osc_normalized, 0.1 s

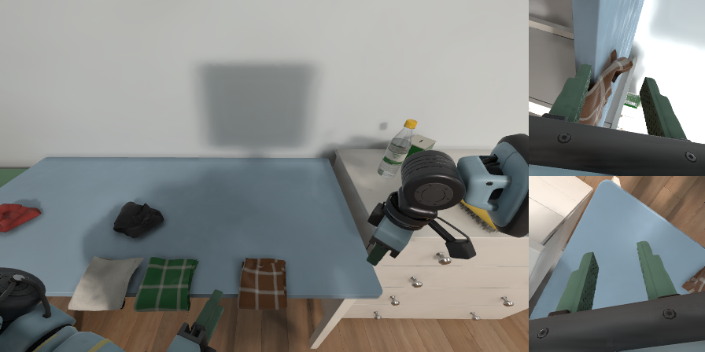R 419 -248 933, 0 1 -100, -71 70 1, 40. L 348 106 831, 93 -31 -21, 20 -7 98, 50. Base. Head 0 40. Camera 190 0 1341, 77 0 -64, 0 -100 0

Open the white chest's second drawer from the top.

[0.000, 0.000, 0.000, 0.000, 0.000, 0.000, 0.27, -0.004, -0.028, -0.048, 0.000, 0.000, 0.000, 0.09, 0.000, 0.000, 0.000, 0.000, 0.000]
